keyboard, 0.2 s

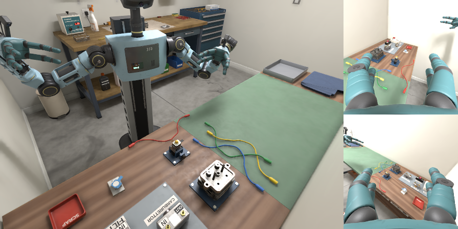R -411 217 539, 93 15 -33, -28 -25 -92, 112, tips 19 -66 131, 19 66 131, -19 66 131, -19 -66 131. L 194 325 775, -52 16 -84, -86 -14 50, 112, tips 19 66 131, 19 -66 131, -19 -66 131, -19 66 131. Base. Camera 1460, 1 63 78, 100 -2 0

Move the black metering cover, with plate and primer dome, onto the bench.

-
